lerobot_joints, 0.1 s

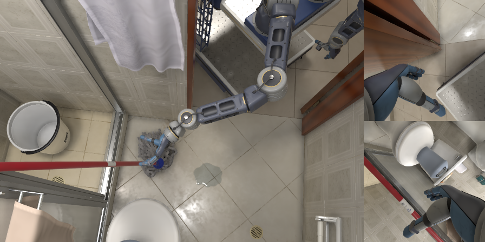R joints 42 87 -72 75 -11 -24 -4, 317 -899 678, -60 -76 -23, 80 -58 -16, 81, tips 13 -10 103, 18 89 104, 3 90 105, -11 90 102. L joints -34 47 -8 144 45 -7 -12, 409 49 515, -60 12 -79, -79 -19 58, 81, tips 13 10 103, 18 -89 104, 3 -89 105, -11 -90 102. Torso joints 288. Camera 608 -916 1913, -23 16 -96, 61 79 -1
{"right_j1.pos": 42.1, "right_j2.pos": 86.7, "right_j3.pos": -71.8, "right_j4.pos": 74.9, "right_j5.pos": -10.7, "right_j6.pos": -24.1, "right_j7.pos": -4.0, "right_grip.pos": 100, "right_thumb_x.pos": 12.5, "right_thumb_y.pos": -10.4, "right_thumb_z.pos": 103.3, "right_index_x.pos": 17.7, "right_index_y.pos": 89.0, "right_index_z.pos": 104.3, "right_middle_x.pos": 3.3, "right_middle_y.pos": 89.6, "right_middle_z.pos": 105.3, "right_ring_x.pos": -10.5, "right_ring_y.pos": 89.9, "right_ring_z.pos": 102.2, "left_j1.pos": -33.6, "left_j2.pos": 47.0, "left_j3.pos": -7.8, "left_j4.pos": 144.2, "left_j5.pos": 45.0, "left_j6.pos": -7.0, "left_j7.pos": -11.9, "left_grip.pos": 100, "left_thumb_x.pos": 12.6, "left_thumb_y.pos": 10.3, "left_thumb_z.pos": 103.3, "left_index_x.pos": 17.8, "left_index_y.pos": -89.0, "left_index_z.pos": 104.3, "left_middle_x.pos": 3.4, "left_middle_y.pos": -89.5, "left_middle_z.pos": 105.3, "left_ring_x.pos": -10.6, "left_ring_y.pos": -90.1, "left_ring_z.pos": 102.1, "t1.pos": 288.1}

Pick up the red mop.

{"right_j1.pos": 42.1, "right_j2.pos": 86.2, "right_j3.pos": -71.9, "right_j4.pos": 75.1, "right_j5.pos": -11.4, "right_j6.pos": -24.1, "right_j7.pos": -3.7, "right_grip.pos": 100, "right_thumb_x.pos": 12.5, "right_thumb_y.pos": -10.3, "right_thumb_z.pos": 103.3, "right_index_x.pos": 17.8, "right_index_y.pos": 89.0, "right_index_z.pos": 104.3, "right_middle_x.pos": 3.3, "right_middle_y.pos": 89.6, "right_middle_z.pos": 105.3, "right_ring_x.pos": -10.6, "right_ring_y.pos": 89.9, "right_ring_z.pos": 102.2, "left_j1.pos": -34.6, "left_j2.pos": 46.1, "left_j3.pos": -8.8, "left_j4.pos": 144.6, "left_j5.pos": 44.2, "left_j6.pos": -6.1, "left_j7.pos": -11.1, "left_grip.pos": 100, "left_thumb_x.pos": 12.6, "left_thumb_y.pos": 10.3, "left_thumb_z.pos": 103.3, "left_index_x.pos": 17.8, "left_index_y.pos": -89.0, "left_index_z.pos": 104.3, "left_middle_x.pos": 3.4, "left_middle_y.pos": -89.5, "left_middle_z.pos": 105.3, "left_ring_x.pos": -10.6, "left_ring_y.pos": -90.1, "left_ring_z.pos": 102.1, "t1.pos": 264.0}
